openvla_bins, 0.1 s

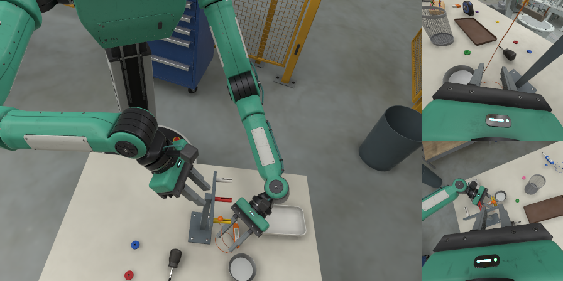R -20 116 636, 57 62 54, -27 76 -59, 28. L 44 289 837, -72 68 -11, -66 -63 41, 40. Base. Camera 1752, 9 -60 -79

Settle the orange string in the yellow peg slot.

128 128 128 128 128 128 65 137 121 129 128 128 128 93 128 128 128
